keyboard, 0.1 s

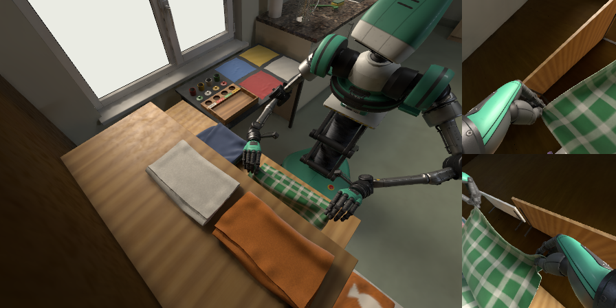R 60 778 464, -10 54 -83, -6 -84 -54, 0, tips 16 53 123, 22 63 126, 3 45 125, -13 47 121, -28 49 109. L 307 744 258, -69 35 -63, 38 92 9, 0, tips 13 -49 122, 22 -52 126, 2 -51 128, -12 -47 122, -28 -49 109. Base. Camera 949, -5 81 58, 100 6 0

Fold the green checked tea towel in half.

R> a4 r4 s4 L> a4 r2 s5
